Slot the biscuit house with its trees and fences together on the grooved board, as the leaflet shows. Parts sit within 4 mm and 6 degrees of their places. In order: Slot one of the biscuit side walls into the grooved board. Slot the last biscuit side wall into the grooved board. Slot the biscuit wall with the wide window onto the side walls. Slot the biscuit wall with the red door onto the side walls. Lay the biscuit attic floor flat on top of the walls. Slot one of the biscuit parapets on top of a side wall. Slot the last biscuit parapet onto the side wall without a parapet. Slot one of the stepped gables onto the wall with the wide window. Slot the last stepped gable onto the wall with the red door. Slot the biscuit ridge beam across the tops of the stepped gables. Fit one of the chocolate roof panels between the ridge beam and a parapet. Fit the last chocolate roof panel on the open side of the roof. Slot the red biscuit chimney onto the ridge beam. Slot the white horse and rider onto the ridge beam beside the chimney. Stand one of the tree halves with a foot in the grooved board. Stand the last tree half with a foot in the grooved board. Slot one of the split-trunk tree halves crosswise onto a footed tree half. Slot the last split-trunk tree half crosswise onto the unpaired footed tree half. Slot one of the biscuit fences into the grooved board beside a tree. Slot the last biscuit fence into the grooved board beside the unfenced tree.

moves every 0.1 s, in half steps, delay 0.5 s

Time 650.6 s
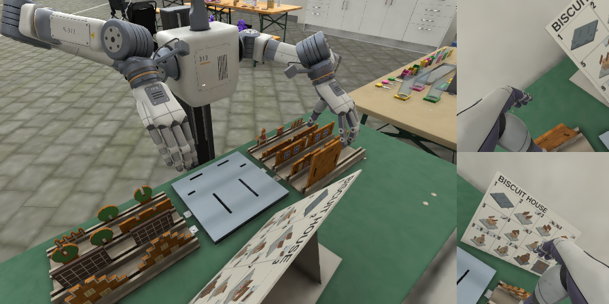C539 R472580349500600500560500420096t515488623i521606624m504606625r487607622l472604602e382528405 L567599387500600500440500580096t515512623i521394624m504394625r487393622l472396602e588583475

hold
R500498500 L500498500
R500490500e500490500 L500490500e500490500
R500478500e500478500 L500478500e500478500
R500466500e500464500 L500466500e500466500
R500458500e500456500 L500458500e500458500
R500448500e500452500 L500448500e500450500
R500440500e500448502 L500438500e499444498
R500440500e500448502 L500440500e499444498
R500446500e500448502 L500446500e500448500
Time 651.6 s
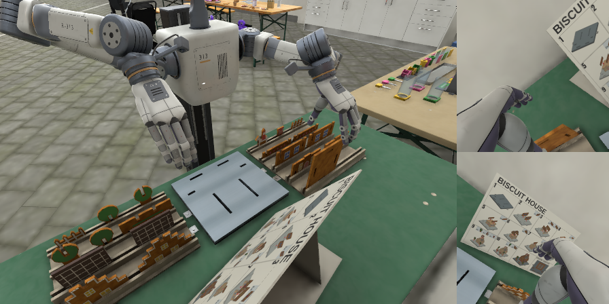C539 R472577349500600500560500420096t515488623i521606624m504606625r487607622l472604602e382526405 L567596387500600500440500580096t515512623i521394624m504394625r487393622l472396602e588581475

R500452500e500452500 L500454500e500452500
R500454500e500454500 L500454500e500454500
R500454500e500454500 L500454500e500454500
R500454500e500454500 L500452500e500454500
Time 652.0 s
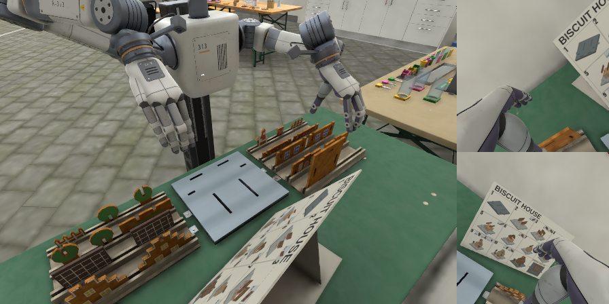C539 R472567349500600500560500420096t515488623i521606624m504606625r487607622l472604602e382517405 L567586387500600500440500580096t515512623i521394624m504394625r487393622l472396602e588572474

R500454500e500454500 L500454500e500454500
R500456500e500454500 L500456500e500456500
R500454500e500454500 L500456500e500454500
R500456500e500454500 L500456500e500454500
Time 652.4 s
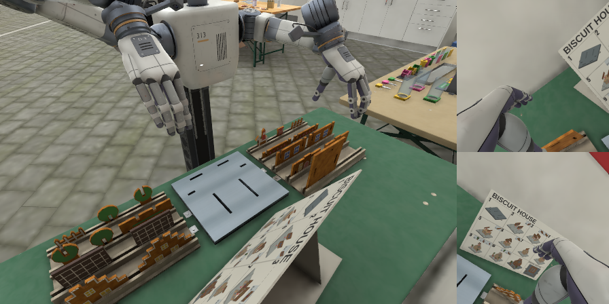C539 R472558349500600500560500420096t515488623i521606624m504606625r487607622l472604602e382508405 L567577387500600500440500580096t515512623i521394624m504394625r487393622l472396602e588563474

R500454500e500454500 L500454500e500454500
R500456500e500454500 L500456500e500454500
R500456500e500454500 L500456500e500456500
R500456500e500456500 L500456500e500456500
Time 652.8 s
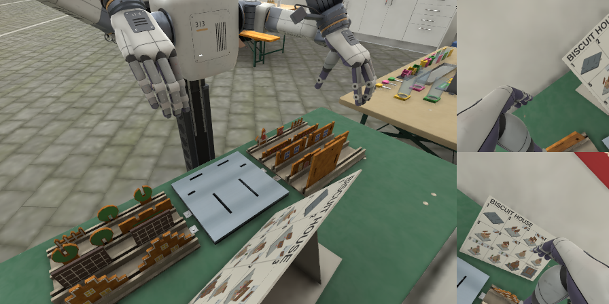C539 R472550349500600500560500420096t515488623i521606624m504606625r487607622l472604602e382499405 L567569387500600500440500580096t515512623i521394624m504394625r487393622l472396602e588554474

R500456500e500456500 L500456500e500456500
R500456500e500456500 L500456500e500454500
R500456500e500456500 L500456500e500456500
R500456500e500456500 L500456500e500456500
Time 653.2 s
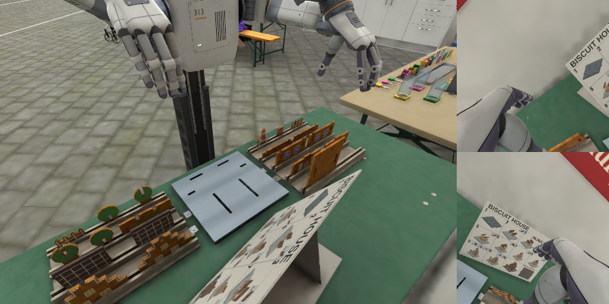C539 R472541349500600500560500420096t515488623i521606624m504606625r487607622l472604602e382490405 L567560387500600500440500580096t515512623i521394624m504394625r487393622l472396602e588545474

R500458500e500456500 L500458500e500458500
R500460500e499456498 L500462500e500458502
R500470500e499460498 L500470500e501464502
R500480500e499472498 L500480500e501476502
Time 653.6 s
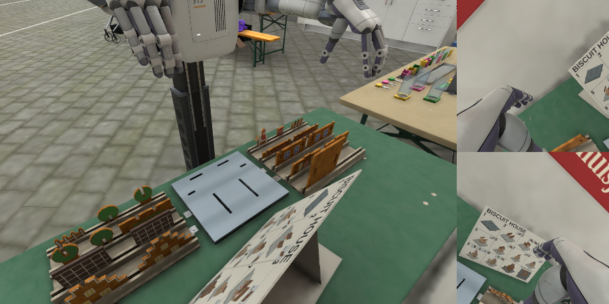C539 R472532349500600500560500420096t515488623i521606624m504606625r487607622l472604602e382482405 L567551387500600500440500580096t515512623i521394624m504394625r487393622l472396602e588537474

hold
hold
hold
hold
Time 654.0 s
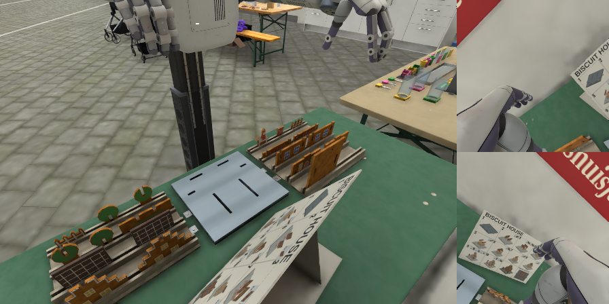C539 R472524349500600500560500420096t515488623i521606624m504606625r487607622l472604602e382474405 L567543387500600500440500580096t515512623i521394624m504394625r487393622l472396602e588529474

hold
hold
B500494500
B500481500
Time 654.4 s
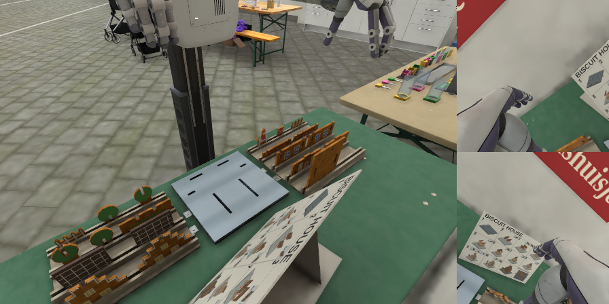C539 R472523349500600500560500420096t515488623i521606624m504606625r487607622l472604602e382470405 L567542387500600500440500580096t515512623i521394624m504394625r487393622l472396602e588526475

B500465500
B500452500
B500444500
B500443500
B500450500
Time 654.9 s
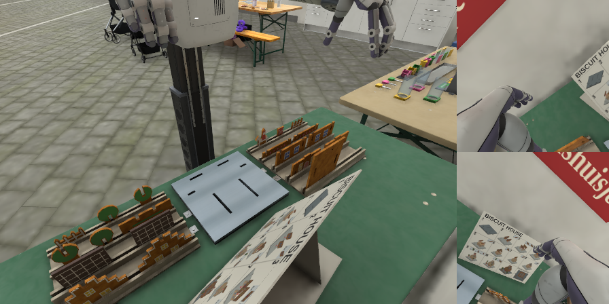C539 R471522349500600500560500420096t515488623i521606624m504606625r487607622l472604602e381470404 L566541386500600500440500580096t515512623i521394624m504394625r487393622l472396602e588526474

B500464500
B500480500
hold
hold
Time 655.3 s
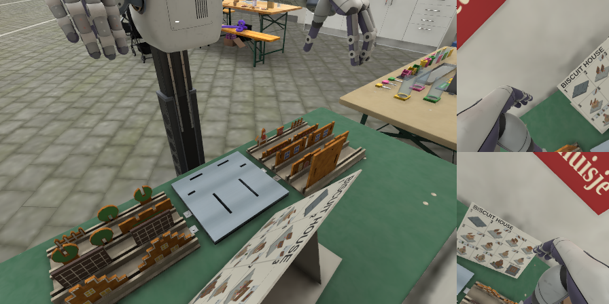C539 R454522336500600500560500420096t515488623i521606624m504606625r487607622l472604602e367470394 L550541374500600500440500580096t515512623i521394624m504394625r487393622l472396602e574526464

hold
hold
hold
hold
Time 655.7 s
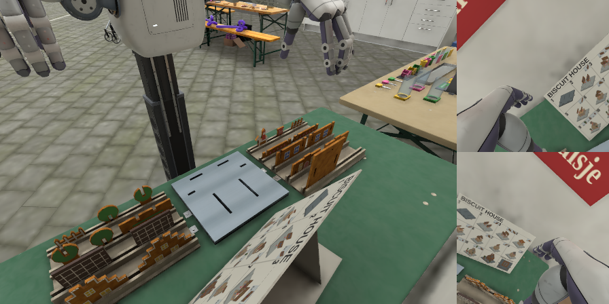C539 R442523327501600500560500420096t515488623i521606624m504606625r487607622l472604602e354470384 L538541365500600500440500580096t515512623i521394624m504394625r487393622l472396602e561526454

hold
hold
hold
hold
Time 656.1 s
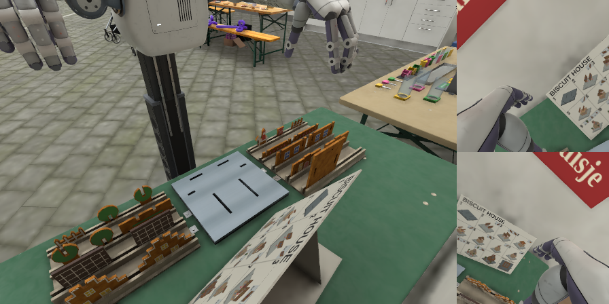C539 R445522329500600500560500420096t515488623i521606624m504606625r487607622l472604602e355470384 L540541367500600500440500580096t515512623i521394624m504394625r487393622l472396602e561526454

Li501500500r500511501l500502501
Li502500500m501500500r500542494l502524507
Li502500500m502500500r502563467l506554496
Lr503549448l507560468
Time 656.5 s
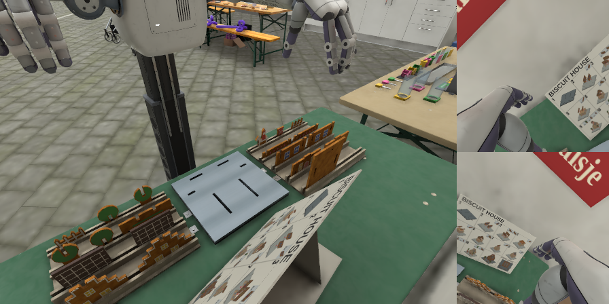C539 R444522328500600500560500420096t515488623i521606624m504606625r487607622l472604602e354470384 L539541366500600500440500580096t515512623i521394624m504394625r487393622l472396602e561526454

Ll505537455
Lr501503481l501510466
Ll500500486
Lr500500495l500499494
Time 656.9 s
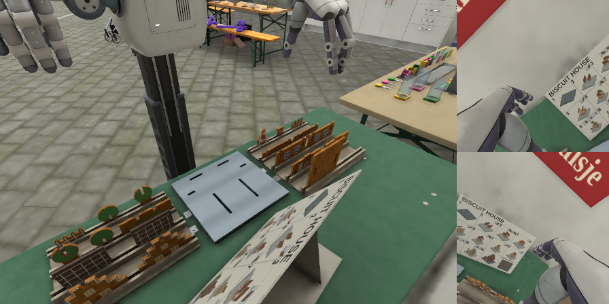C539 R444522328500600500560500420096t515488623i521606624m504606625r487607622l472604602e354470384 L539541366500600500440500580096t515512623i522395624m504394625r487411622l472403606e561526454

hold
Ri501500500r500489501l500498501
Ri502500500m501500500r500458494l502476507
Ri502500500m502500500r502437467l506446496
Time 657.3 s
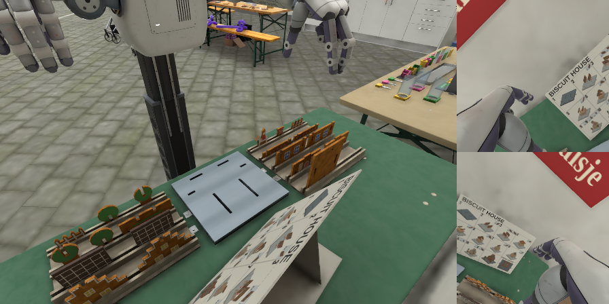C539 R444522328500600500560500420096t515488623i521606624m504606625r487607622l472604602e354470384 L540541366500600500440500580096t515512623i523394624m506394625r490460571l479462564e561526454

Rm502500500r503451448l507440468
Rl505463455
Rl501490466
Rl500500486
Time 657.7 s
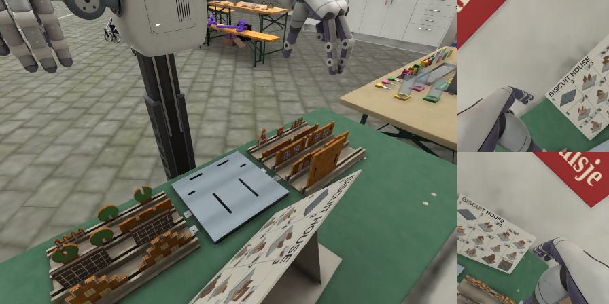C539 R444522328500600500560500420096t515488623i522605624m504606625r487598622l472602604e354470384 L539541366500600500440500580096t515512623i523394624m506394625r490460566l479461560e561526454

Rt500501500i500499500m500499500r500501495l500501494 Lt500499500i501501500m500501500
R501494502500494500500t500512501i500485501m500488500 L503494507t500488501i500515501m500512500
R503486507499486498500 L504482517i500515501
R503488513499474496500t500514501i501487500m500488500r500500499 L510498537t500486501i500513500m500512500
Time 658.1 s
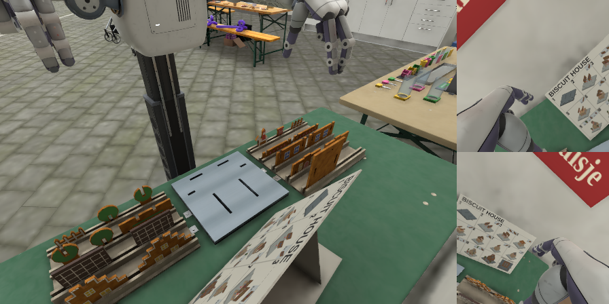C539 R444522328500600500560500420096t515488623i523606624m506606625r490540572l479537570e354470384 L539541366500600500440500580096t515512623i523394624m506394625r490460566l479461560e561526454

R504500517497466493500t500512500i501489500m500488500 L515536557t500489500i500511500m500512500
R506514520498460491500t500513500i500488500m500488500 L520576573t500489500i500512500m500512500
R509522521498460491500t500513500i500488500m500488500 L523590577t500488500i500512500m500512500
R510524519499458494500t500511500i500488500m500488500 L524592580t500488500i500512500m500512500
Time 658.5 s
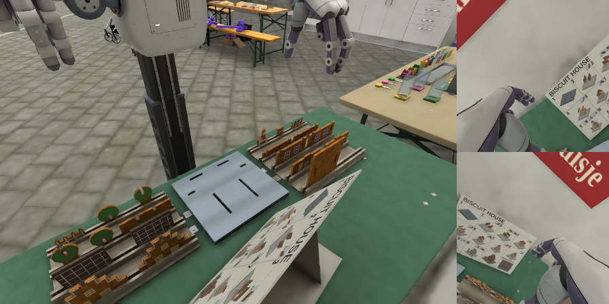C539 R444522329500600500562500421087t515495624i523596626m506599625r490541567l479539560e354470384 L540541367500600500440500580087t515505624i523404626m506401625r490460566l479461560e561526454

R508524518499458494500t500510500i500495500m500488500 L522592579t500490500i500505500m500512500
R506526518497458493500t500507500i500495500m500495500 L520592579t500492500i500505500m500505500e522540598
R506526520498460491500t500502500m500496500 L520592579t500497500m500504500
R506526520498460491500i500499500 L522590579t500497500
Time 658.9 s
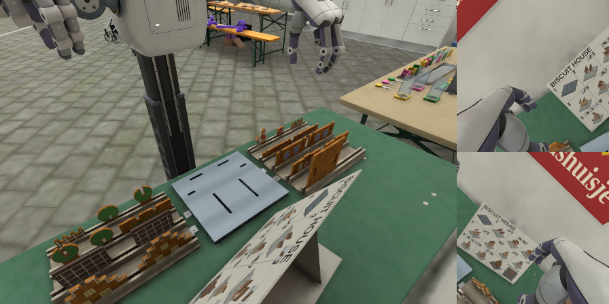C539 R445522331504600499575496434060t515509624i524582625m506586625r490540566l479539560e350477383 L542546376500600500440500580061t515492624i523418625m506414625r490460566l479461560e566530462

R508524518498460491500t501508498i499495499m500494498r500500499l500500499 L522592579t500492498i500505499m500506498r500499499l500500499
R508526518497458493500t500502500i500499500m500499500r500499500 L521592575t500498500i500501500m500501500r500499500l501500500
R508530518499458494500t500508498i500496499m500496499r500500499 L518594570t500501500i500499500
R508532518499458494500t499497501i500502501m500502501r500500501l500500501 L516596561
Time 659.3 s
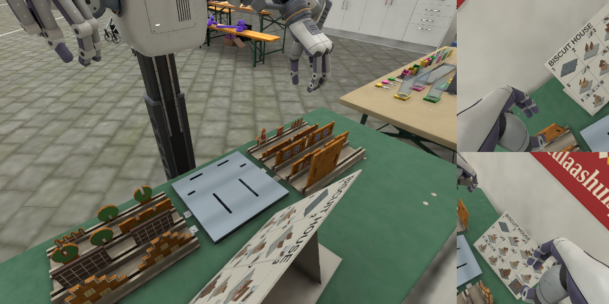C539 R447526335509600500590492457035t515522625i524572625m506572625r490540566l479539560e347487380 L546564391500600500440500580036t515479625i523428625m506428625r490460566l479461560e571540480

R508536518498460491500 L514598555e492510570
R508540518498458491500t500496501 L514600546
R506546518497460493500i500501500 L512600538
R507558516497460493500 L509600531
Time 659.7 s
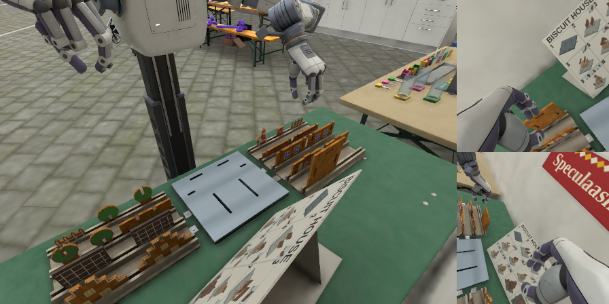C539 R449532339514599501598486486027t516526624i524568625m506568625r490540566l478539559e346494377 L551583407500600500440500580027t515474624i523432625m506432625r490460566l479461560e572546500

R507572516497462493500 L507598524
R505584514499470496500 L506598520
R504588507499482498500 L503596513
R501590502 L502584509e488526499
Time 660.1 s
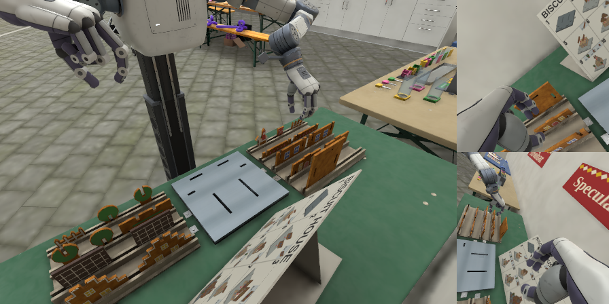C539 R450539343519598505597481513030t515524624i523570626m506570625r490540567l478539560e347497375 L554602417500600500440500580031t515476624i524430625m506430625r490459566l479461560e571549514

R500590502 L501566504
R498590501 L502542500
R500590500
R500588500
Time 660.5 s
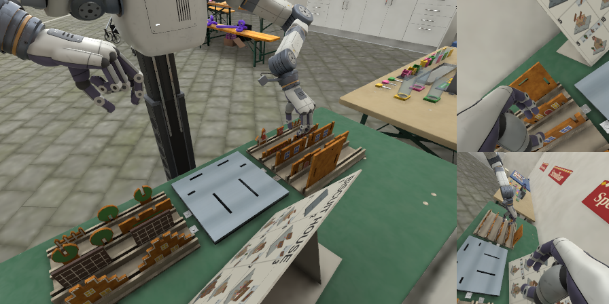C539 R451552346520598508591478534031t515524624i523570626m506570625r490540567l478539560e351499371 L555621422500600500440500580031t515476624i524430625m506430625r490459566l479461560e568554519

R500588500
R500578500
R500564500
R500540500e517502490
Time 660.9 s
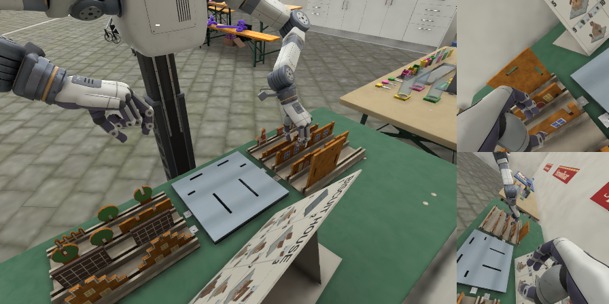C539 R452569346521598508591478536031t515524624i523570626m506570625r490540567l478539560e353503369 L555632422500600500440500580031t515476624i524430625m506430625r490459566l479461560e566558518

R498518500e510500494
Re505498497 L500500502
hold
R500500500
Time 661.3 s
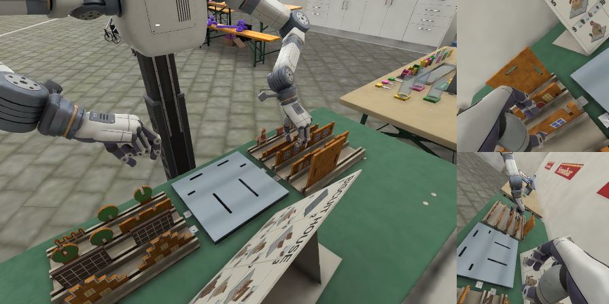C539 R452585346521598508591478536031t515524624i523570626m506570625r490540567l478539560e357507365 L555632422500600500440500580031t515476624i524430625m506430625r490459566l479461560e565559518

L498504500t500496500i500504500m500505500
L499520498
L498538500t500496500i500505500m500505500
L498544500t500496500i500505500m500505500
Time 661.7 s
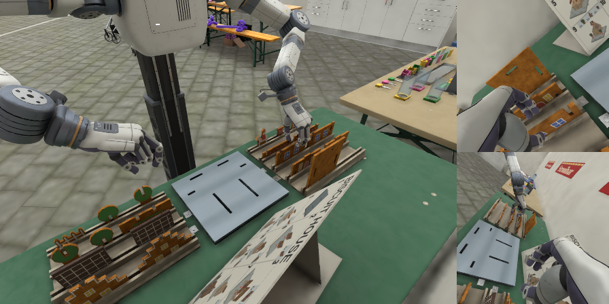C539 R451589346521598508591478536031t515524624i523570626m506570625r490540567l478539560e359507364 L555632423500600500440500580031t515476624i524430625m506430625r490459566l479461560e565558518

L498538500i500505500m500505500
L498524500t500496500i500505500m500505500
L500512500t500496500i500505500m500505500
Lt500496500i500505500m500505500
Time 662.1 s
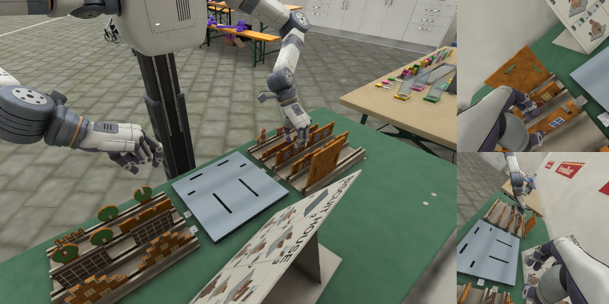C539 R451589346521598508591478536031t515524624i523570626m506570625r490540567l478539560e359507364 L555633422500600500440500580025t515474624i524433625m506434625r490459566l479461560e565559518

Lt500496500i500505500m500505500
Lt500496500i500505500m501506500
Lt500496500i500505500
Lt500496499i500502499m500502498
